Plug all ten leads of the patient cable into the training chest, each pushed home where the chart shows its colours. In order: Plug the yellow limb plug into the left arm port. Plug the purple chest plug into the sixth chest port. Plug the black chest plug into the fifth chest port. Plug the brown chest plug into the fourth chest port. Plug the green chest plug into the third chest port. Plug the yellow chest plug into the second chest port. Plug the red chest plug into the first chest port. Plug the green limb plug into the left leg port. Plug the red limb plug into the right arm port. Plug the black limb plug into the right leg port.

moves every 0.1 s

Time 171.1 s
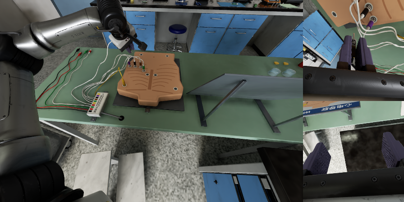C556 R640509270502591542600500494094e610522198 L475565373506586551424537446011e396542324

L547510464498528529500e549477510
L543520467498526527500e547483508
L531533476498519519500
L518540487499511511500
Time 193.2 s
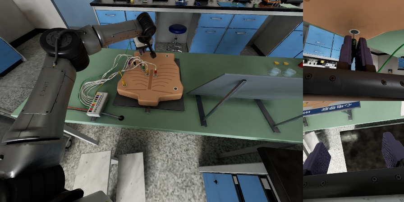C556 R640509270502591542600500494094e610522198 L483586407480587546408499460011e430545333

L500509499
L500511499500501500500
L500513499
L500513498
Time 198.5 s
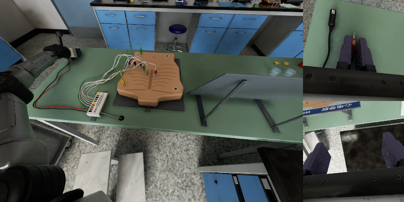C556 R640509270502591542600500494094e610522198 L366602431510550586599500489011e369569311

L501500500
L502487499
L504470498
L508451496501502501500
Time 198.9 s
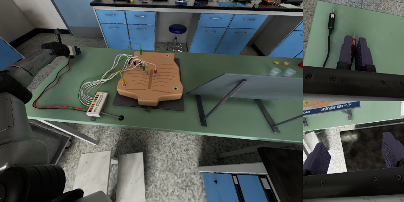C556 R640509270502591542600500494094e610522198 L367596431510551586599500489011e368568310

L512440493502504503500
L523438487505508508500
L535446481507513513500
L547459474510519518500
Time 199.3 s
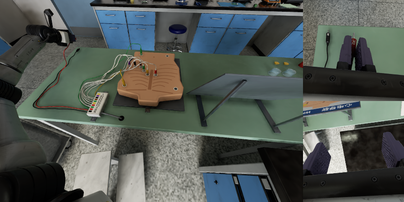C556 R640509270502591542600500494094e610522198 L376573426514547587597512478011e363565305

L555472469512524521500
L560485466513526524500
L562493465514528525500
L563498464514529526500
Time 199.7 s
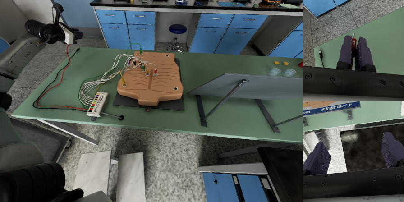C556 R640509270502591542600500494094e610522198 L399564413530538587575547454011e357568298

L564500463514529526500
L564500463514528526500
L564500463514528526500
L564500463514529526500
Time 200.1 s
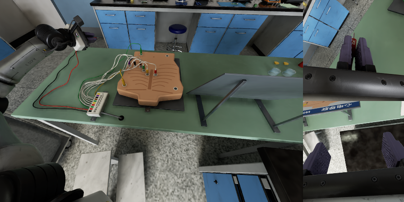C556 R640509270502591542600500494094e610522198 L424563397550536579531578445011e356568296

L564501463514529527500
L563501463514529527500
L563502462514529526500e515491518
Re501499498 L562502462514529526500e518486520
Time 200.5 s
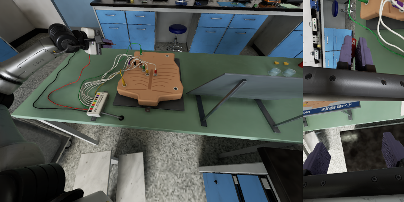C556 R640509270502591542600500494094e610522198 L450564382564543564478590461011e360566302

L560501462514528526500e522480522
L561500461514528527500e529477527
L561500462514528527500
L560502463514528526500
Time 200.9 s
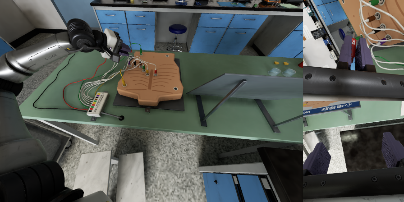C556 R640509270502591542600500494094e610522198 L475564366567557548437578496011e371557312

L559501463514528526500
L558501463514527526500e551469527
L558500463514527526500e557465524
L557500464514527526500e562465520
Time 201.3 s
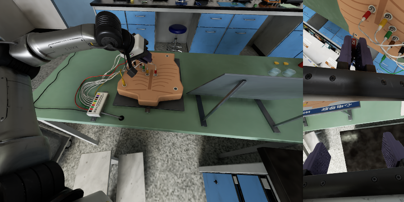C556 R640509270502591542600500494094e610522197 L499564351559572536420547538011e392545323

L557502464513527526500e567466515
L555510466513526524500e569470510
L550521468512525523500
L535534477509518516500
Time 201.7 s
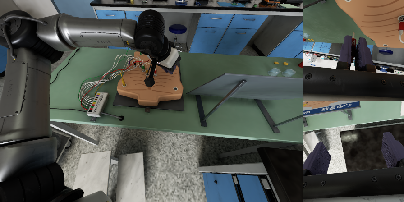C556 R640509270502591542600500494094e610522197 L521568337543584531431509572011e419533328

L520541487505510509500
L507536495502504503500
L501526499501501501500
L499513501
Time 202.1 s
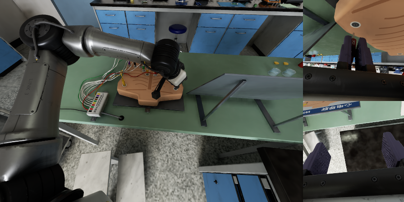C556 R640509270502591542600500494094e610522197 L526583334539586532438500578011e428537330

hold
L500500500
hold
hold
L499501500
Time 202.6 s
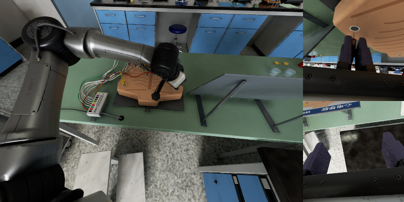C556 R640509270502591542600500494094e610522197 L526584334539586532438499578011e427537331

L499503499
L500506499
L500508500
L500509500
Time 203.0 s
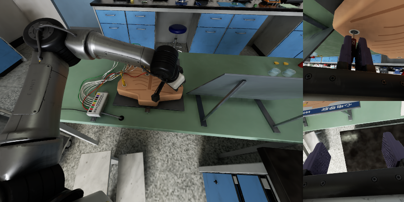C556 R640509270502591542600500494094e610522197 L526586333539586532438500578011e428538331

L499508500
L500510499
L500512498
L499512498
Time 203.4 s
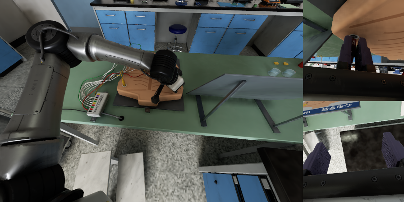C556 R640509270502591542600500494094e610522197 L526588333540586533438499578011e427540331

L499513498e502503501
Le502500500
L499509498
hold
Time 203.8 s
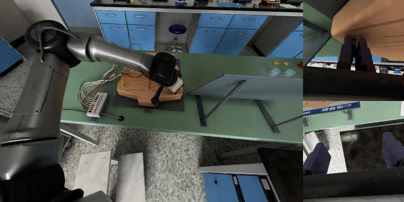C556 R640509270502591542600500494094e610522197 L526590333541585533438500578011e427539331

hold
L499505498498500502510
L499502499498500502509
L500501499
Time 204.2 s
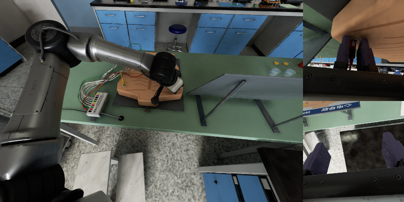C556 R640509270502591542600500494094e610522198 L526590333539586532438500578021e427539331

L500497499
L498483498
L495468497
L489451497500499498500
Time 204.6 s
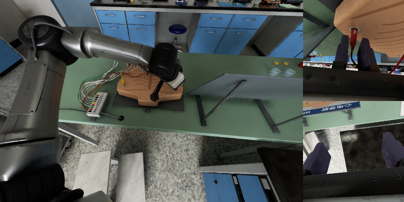C556 R640509270502591542600500494094e610522197 L524581332539586531438500578020e426537330

L481445499498496495506
L468454511495488488500e455495491
L455471524492481480500e438511490
L447487534490476475500e428527489
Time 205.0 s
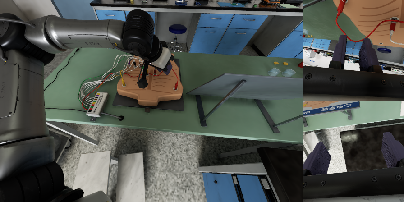C556 R640509270502591542600500494094e610522197 L510564338551579534426520564026e409535326

L444495537490475473500e428536485
L444500538490474472500e433540480
L444500539490474472500e439539475
L444500539489475472500e447537472
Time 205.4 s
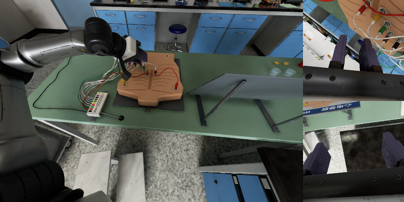C556 R640509270502591542600500494094e610522197 L487564354565562545424558529026e382550319

L444498539489475472500e453533470
L443499539490474472500e460529469
L443499539490474472500e466524470
L442500540490474472500
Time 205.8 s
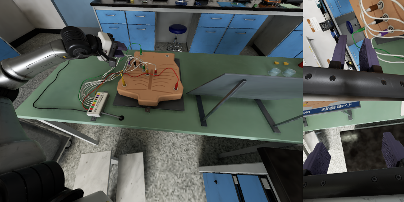C556 R640509270502591542600500494094e610522198 L463563371567543561450586494026e364563306

L441499539490474473500
L440499540490474473500
L441499539489474472500
L441500539489474472500
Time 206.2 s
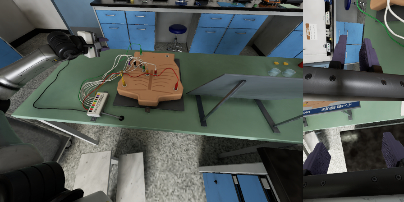C556 R640509270502591542600500494094e610522197 L439563387555530578493595469026e356569297

L440500539490474472500
L440501539490474473500e496506493
L440501538490474472500e499504498
L439501538490474472500e502501502
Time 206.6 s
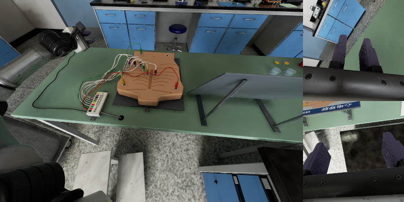C556 R640509270502591542600500494094e610522198 L414563403534524591543582462026e354570294

L439500538490474472500e505496506
L439501538489474473500e508494510
L440502538489474473500
L440503538489474472500
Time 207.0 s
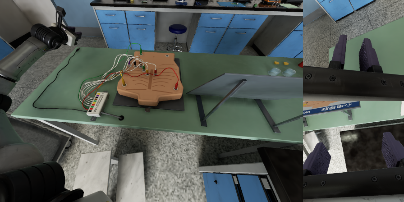C556 R640509270502591542600500494094e610522198 L389564418511530595582552475026e357568298

L441504537489474472500
L443507534490475474500e524484526
L447513532490476475500e529480530
L453525528491479478500e532485531
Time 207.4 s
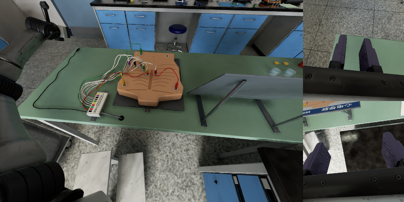C556 R640509270502591542600500494094e610522198 L365569432492543590599515501026e366562308

L460540524493482481500
L472551516495487488500
L486551509497493494500
L496542503
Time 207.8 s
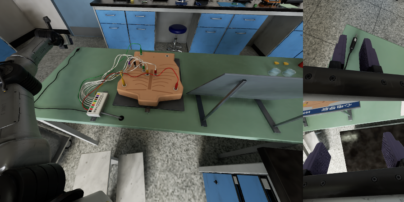C556 R640509270502591542600500494094e610522198 L355588438486550585599500516026e377564318

L499530501499499499500
L500515501
L501506501500500500500
hold
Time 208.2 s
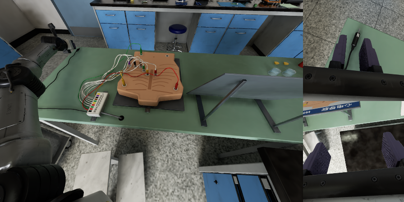C556 R640509270502591542600500494094e610522198 L355594438486550585599500517026e378567319

hold
hold
hold
L500509499500502500500
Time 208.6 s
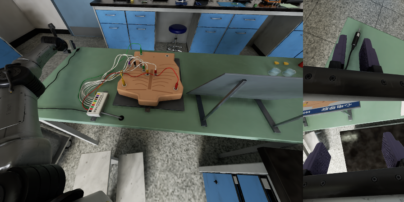C556 R640509270502591542600500494094e610522198 L355594438486550585599500516026e378567319

L500519498500503500500
L500522498
L501517499
L501509500
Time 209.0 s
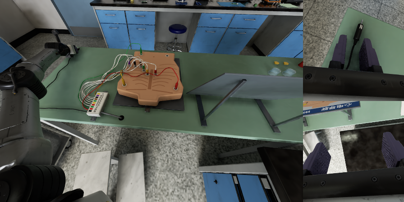C556 R640509270502591542600500494094e610522198 L355602437488550586599500514026e378570318

hold
hold
L500501500500500500474
hold
hold
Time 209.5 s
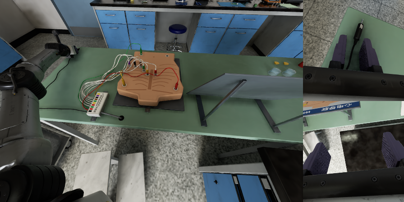C556 R640509270502591542600500494094e610522198 L355602437488550586599500514025e377570318

hold
hold
hold
hold
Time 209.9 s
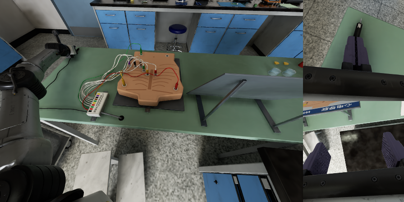C556 R640509270502591542600500494094e610522198 L355602437488550586599500514001e377570318

hold
L500501499
L499499493
L499498485
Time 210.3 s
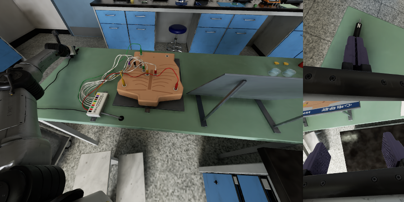C556 R640509270502591542600500494094e610522197 L355602436488550586599500514001e376570317

L498499478
L498500477
L499500480
L500500484500500500525
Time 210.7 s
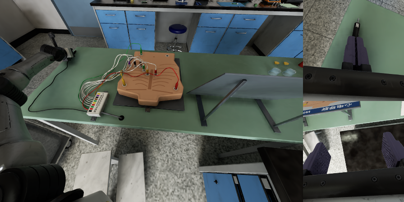C556 R640509270502591542600500494094e610522198 L354601427488550586599500514001e365569307

L500500490
hold
L500500500
hold
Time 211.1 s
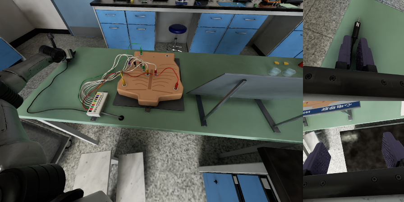C556 R640509270502591542600500494094e610522198 L354601425488550586599500514018e362569304

hold
hold
hold
L500499500500501500500
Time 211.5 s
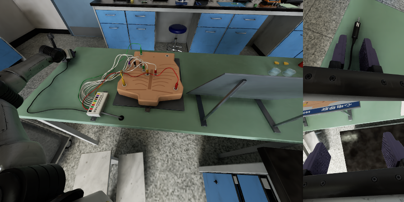C556 R640509270502591542600500494094e610522198 L354602425488550585599500514026e363569305

L500491502
L499483504500503500494
L500483511500507500500
L499488517499511500500
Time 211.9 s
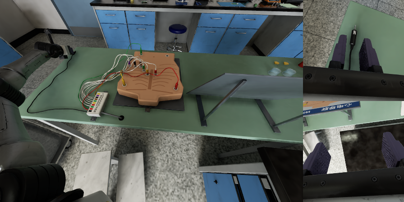C556 R640509270502591542600500494094e610522198 L354596428494551586600500507026e364568306

L499491520500512500500
L499494517500511500500
L501497511501508500500
L501499505
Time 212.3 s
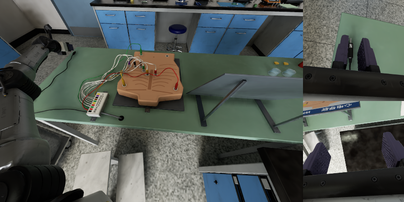C556 R640509270502591542600500494094e610522197 L354594434506550586600500493020e374568315

hold
hold
hold
L499507501500494500500
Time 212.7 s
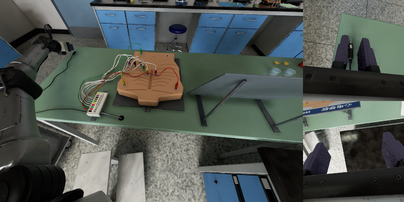C556 R640509270502591542600500494094e610522198 L354594434505550586600500494020e375568316

L499514501500490500500
L500519500500492500500
L500518499500496500500
L499514499
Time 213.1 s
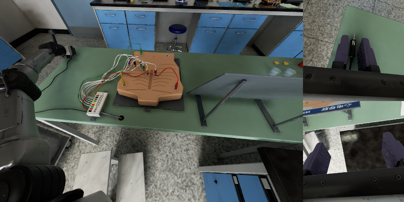C556 R640509270502591542600500494094e610522198 L354601434497550586600500504020e374570315

L500507500500500500480
L500503501
hold
hold
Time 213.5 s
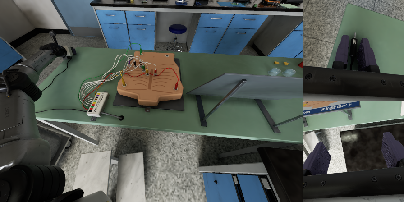C556 R640509270502591542600500494094e610522198 L353602434497550586600500504016e374570315

hold
hold
L503500500
L504487500
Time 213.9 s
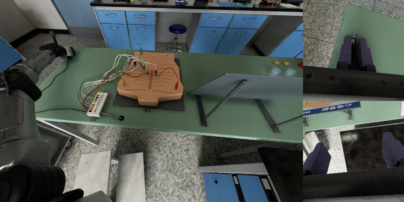C556 R640509270502591542600500494094e610522198 L354602434497550586600500504011e374570315

L506470500
L509450499500502502500
L515439498500504504500
L527439496501508508500
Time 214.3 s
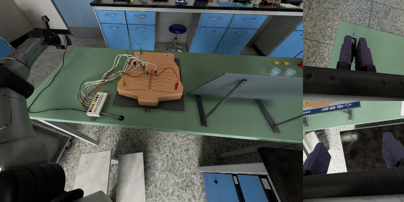C556 R640509270502591542600500494094e610522198 L359581434498550586600504500011e372564313

L540447493502513513500
L553460491502519519500
L562473490502524524500
L568486489502527526500e498495498
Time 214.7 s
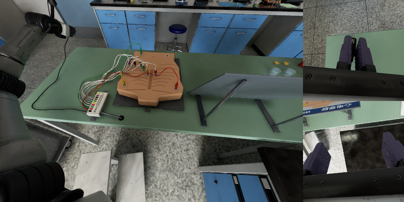C556 R640509270502591542600500494094e610522198 L381566430508549587591532473011e369561310

L571495488502528527500e500494499
L572499488502529528500
L571501488502529528500
L572501488502529528500
